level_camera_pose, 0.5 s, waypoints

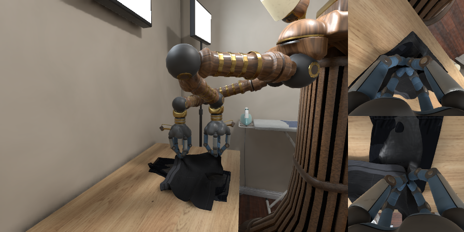R 29 376 968, 0 100 0, 91 0 42, 0, tips 0 -3 178, 19 2 175, 1 17 177, -12 -1 175. L 224 355 924, 4 100 -3, 94 -5 -34, 4, tips 0 8 177, 10 0 176, -3 -16 173, -12 -6 176. Camera 465, 0 16 99, 100 2 0
R507594492500600500591500542000t500500500i500500500m500500500r500500500 L556589481504600497594495466004t500500500i500500500m500500500r500500500

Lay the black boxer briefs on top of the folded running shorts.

R510605497500600501591500542000t500530477i467498476m500460468r536501471 L559605488501600500594499466000t500473480i462500468m503530478r536506470
